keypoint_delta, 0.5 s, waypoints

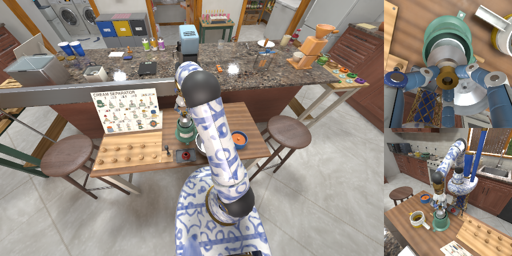R -42 589 539, 0 100 -1, 100 0 6, 25, tips 0 -22 145, 19 9 146, -17 10 145. Base. Head -6 54. Camera 800, 0 81 59, 100 0 0

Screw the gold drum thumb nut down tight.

R499499498530499530471499472t500514494i482491491m514489491 B500500501
